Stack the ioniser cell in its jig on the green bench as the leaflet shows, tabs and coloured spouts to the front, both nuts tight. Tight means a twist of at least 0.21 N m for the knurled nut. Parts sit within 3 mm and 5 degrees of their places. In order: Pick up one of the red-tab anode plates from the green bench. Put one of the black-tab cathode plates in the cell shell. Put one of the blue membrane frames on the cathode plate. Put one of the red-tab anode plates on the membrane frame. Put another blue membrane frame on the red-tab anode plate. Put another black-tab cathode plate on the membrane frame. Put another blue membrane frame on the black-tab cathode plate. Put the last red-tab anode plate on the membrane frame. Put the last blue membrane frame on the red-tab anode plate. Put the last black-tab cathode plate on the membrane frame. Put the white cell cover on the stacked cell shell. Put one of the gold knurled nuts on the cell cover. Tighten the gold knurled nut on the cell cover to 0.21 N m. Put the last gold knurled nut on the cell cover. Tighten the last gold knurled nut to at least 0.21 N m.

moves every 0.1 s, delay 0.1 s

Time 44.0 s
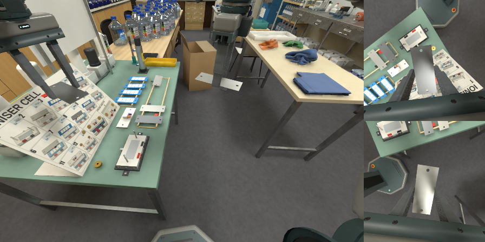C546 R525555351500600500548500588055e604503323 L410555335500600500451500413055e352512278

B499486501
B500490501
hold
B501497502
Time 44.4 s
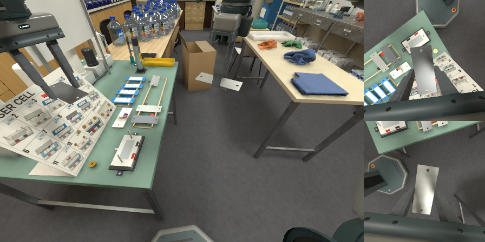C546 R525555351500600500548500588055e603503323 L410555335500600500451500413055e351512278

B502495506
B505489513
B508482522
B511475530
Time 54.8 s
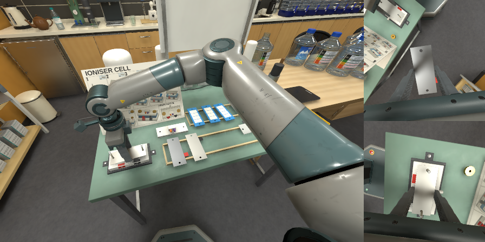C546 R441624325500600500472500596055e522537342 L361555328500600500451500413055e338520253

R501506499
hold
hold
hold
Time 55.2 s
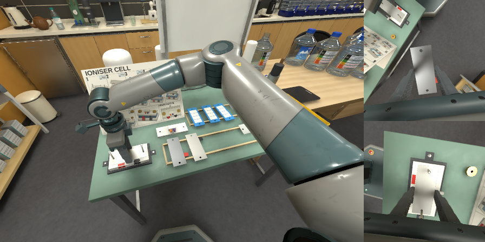C546 R441626325500600500472500596055e522538342 L361555328500600500451500413055e338520253

hold
hold
R501500499500500500510
hold
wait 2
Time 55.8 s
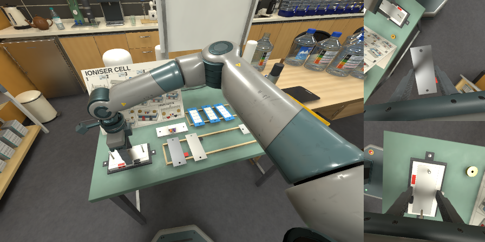C546 R441626325500600500472500596065e522538342 L361555328500600500451500413055e338520253

R501496499
R502487499500499500500
R504475500500496500500
R511461505500490500500
R521455511500485500500
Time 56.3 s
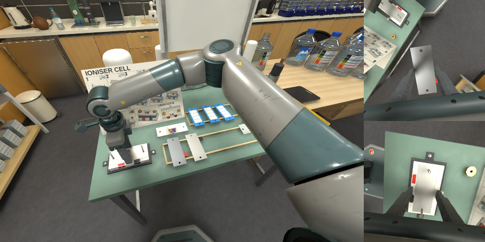C546 R441623325500600500471500596065e523537342 L361555328500600500451500413055e338520253

R536459520500480500500
R549470527500478500500e552486509
R559483532500477500500e562494510
R564493535500478500500e566500509
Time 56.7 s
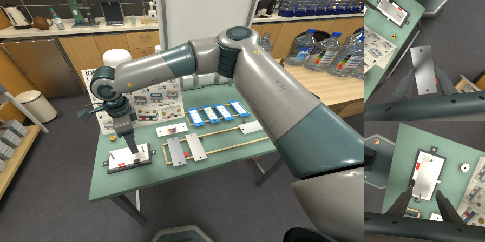C545 R452611331500600500452500588065e538530344 L361555328500600500451500413055e338520253

R567499537500479500500e566503506
R568502537500480500500
R568503537500480499500
R568503537500480499500
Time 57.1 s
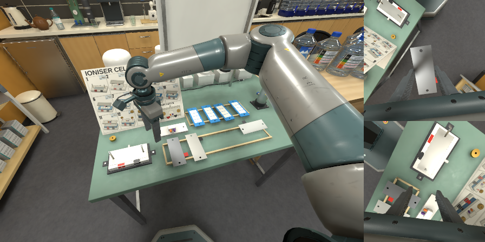C546 R468610341499600500435500576065e553530346 L361555328500600500451500413055e338520253

R568503537500480499500
R568503538500481500500
R568503538500481500500
R568504538500481500500e555509488
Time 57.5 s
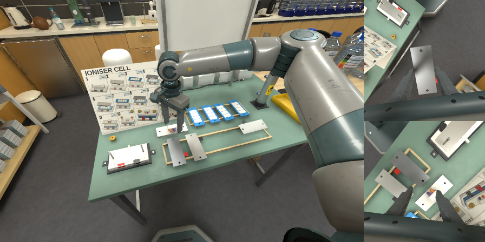C546 R491611354499600500419500559065e578534344 L361555328500600500451500413055e338520253

R568503538500480499500
R568503537501480499500
R568503537501480499500
R568503537501480500500
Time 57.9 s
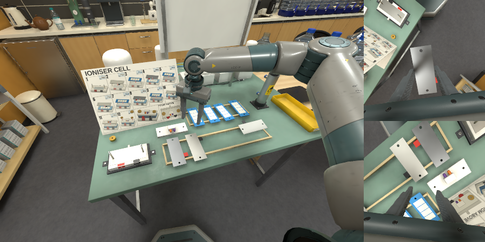C546 R508612364499600499410500544065e590536341 L361555327500600500451500413055e338520252

R568503538500480500500
R568503538500480500500e536507483
R569504538500480499500 L501498499
R569503537501480499500
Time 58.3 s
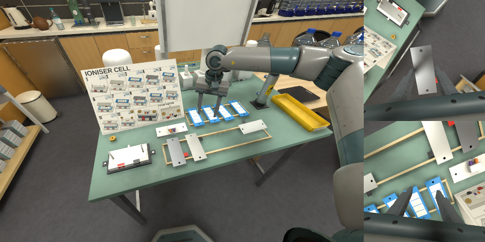C546 R531614378499600499402499521065e606539334 L361555327500600500451500413055e337520252

R568503537501480499500
R568503537501480500500
R568503538501480500500
R567504537501480500500
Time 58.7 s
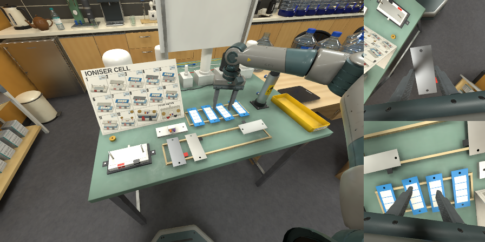C546 R551615389499600499400499501065e613542330 L361555327500600500451500413055e337520252

R565505536501480500500e508506495
R559507532501480499500
R547509525501484499500
R533510518501488499500
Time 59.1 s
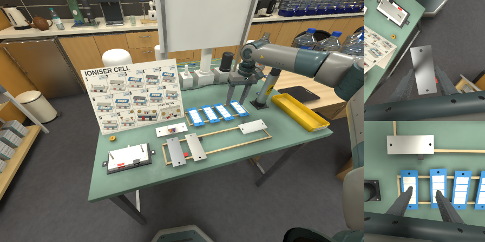C546 R570617400499600499402499480065e616543329 L361555327500600500451500413055e337520252

hold
hold
R503501501
hold
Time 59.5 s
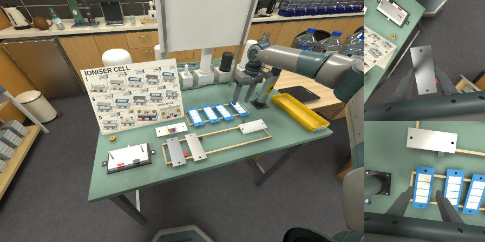C546 R576619404500600500404499472065e616544329 L361555327500600500451500413055e337520252

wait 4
R499500499
hold
hold
hold
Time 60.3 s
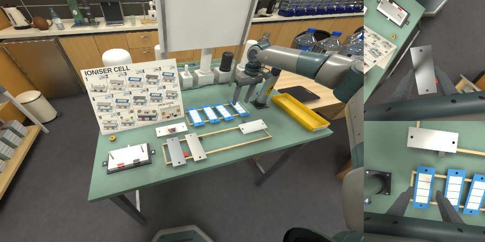C546 R576619404500600500404500472065e616544329 L361555327500600500451500413055e337520252

hold
R502506499
R503512500
R503519500
R503521500
R501518500
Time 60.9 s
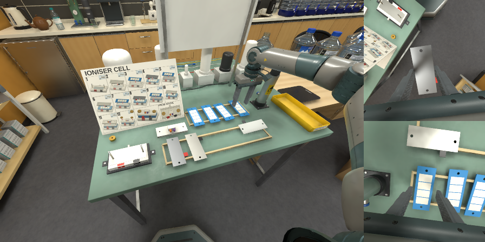C546 R576622404500600500404500472065e616546329 L361555327500600500451500413055e337520253

R501514499
R500508499
R501504499
hold
